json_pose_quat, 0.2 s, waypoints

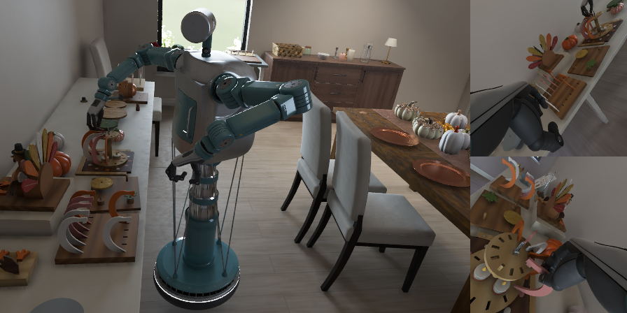R 428 -350 167, 2 2 -100, 79 61 3, 1, tips 15 38 124, 24 54 127, 6 55 126. L 318 453 282, 0 0 -100, -82 57 0, 20, tips 17 -22 106, 17 -71 108, 6 -44 74. Base. Camera 755 1417 907, -49 -76 -43, -86 49 11
{"right": {"position": [0.428, -0.350, 0.167], "rotation": [0.006, 0.443, 0.896, 0.017], "gripper": 0.001, "thumb": [0.015, 0.038, 0.124], "index": [0.024, 0.054, 0.127], "middle": [0.006, 0.055, 0.126]}, "left": {"position": [0.318, 0.453, 0.282], "rotation": [0.003, 0.463, -0.887, 0.000], "gripper": 0.020, "thumb": [0.017, -0.022, 0.106], "index": [0.017, -0.071, 0.108], "middle": [0.006, -0.044, 0.074]}, "base": [0.000, 0.000, 0.000]}

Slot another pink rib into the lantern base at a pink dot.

{"right": {"position": [0.428, -0.350, 0.171], "gripper": 0.000, "thumb": [0.016, 0.046, 0.122], "index": [0.023, 0.049, 0.125], "middle": [0.006, 0.051, 0.125]}, "left": {"middle": [0.006, -0.043, 0.074]}}
